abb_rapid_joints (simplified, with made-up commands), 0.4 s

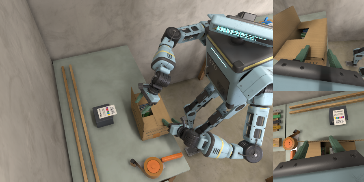R joints 117 -6 -101 61 75 -66 64, 628 101 255, 53 10 -84, 16 -99 -1, 70. L joints 39 46 -27 105 100 -59 -82, 469 169 136, 20 -87 -45, -93 -2 -37, 61. Torso joints 470. Base. Camera 857 687 1211, -20 -58 -79, -96 29 3
T_ROB_R: MoveAbsJ [117.2,-6.5,-101.4,60.5,75.3,-66.5,63.6], v10, fine, tool0;
T_ROB_R: g_MoveTo 69.9;
T_ROB_L: MoveAbsJ [38.8,45.7,-26.6,104.7,100.4,-59.4,-82.0], v10, fine, tool0;
T_ROB_L: g_MoveTo 61.1;
Set_torso [470.0];
Set_base [0.0,0.0,0.0];

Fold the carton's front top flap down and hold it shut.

T_ROB_R: MoveAbsJ [113.7,-9.2,-108.5,58.4,57.2,-52.7,73.0], v150, fine, tool0;
T_ROB_L: MoveAbsJ [39.0,46.1,-27.1,104.4,99.8,-60.0,-80.5], v20, fine, tool0;
T_ROB_L: g_MoveTo 60.0;
